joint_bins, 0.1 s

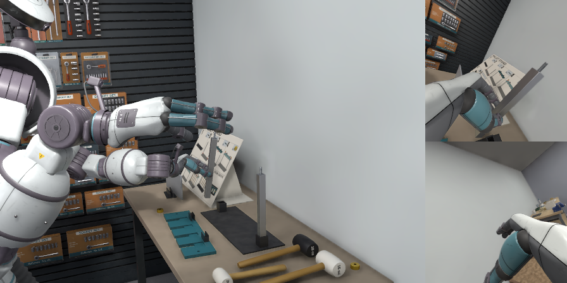R joints -2 29 71 138 46 -59 68, 397 -667 532, 94 9 -34, 21 -92 34, 119, tips 21 -14 152, 30 130 154, 6 130 155. L joints 43 34 -54 113 -32 -95 149, 713 186 179, 87 -7 -48, -14 -98 -11, 16, tips 21 -39 153, 29 -75 155, 5 -75 154. Torso joints 512. Base. Camera 114 -1455 693, 35 91 -22, 93 -37 -4

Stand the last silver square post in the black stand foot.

128 128 128 128 128 128 128 255 128 128 128 128 128 128 128 128 128 126 119 135 121 121 130 133 3 127 128 128 128 129 127 128 128 128 128 128 128 128
